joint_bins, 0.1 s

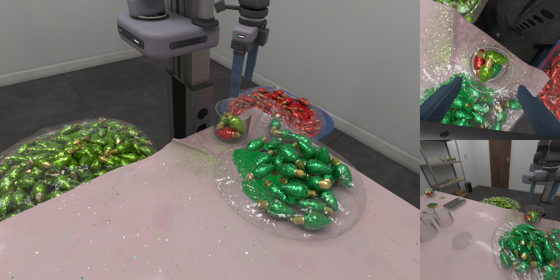R joints -101 24 110 0 46 166, -15 386 193, 0 -1 -100, -91 -42 1, 100. Torso joints 803. Camera 485 831 535, -51 -57 -65, -78 62 6

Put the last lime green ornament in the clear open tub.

done
